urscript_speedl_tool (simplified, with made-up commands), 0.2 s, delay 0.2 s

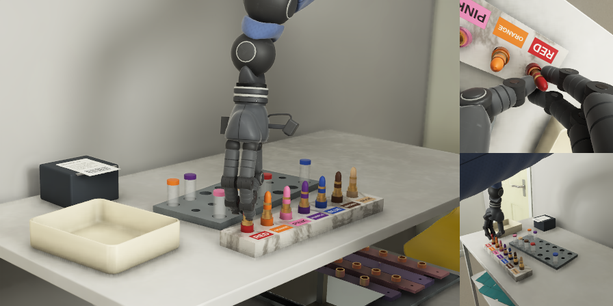R 34 401 1269, -4 98 -18, -32 -18 -93, 0, tips 0 -11 175, 15 15 178, -15 -1 173. Camera 472, 1 24 97, 100 -2 0

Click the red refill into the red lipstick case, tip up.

speedl(in_tool([-0.001, 0.001, -0.009, 0.00, 0.00, 0.00]), a=5)
rq_move(255)
set_thumb([0.000, 0.008, -0.007])
set_index([0.000, 0.014, 0.012])
set_middle([0.000, 0.000, 0.000])
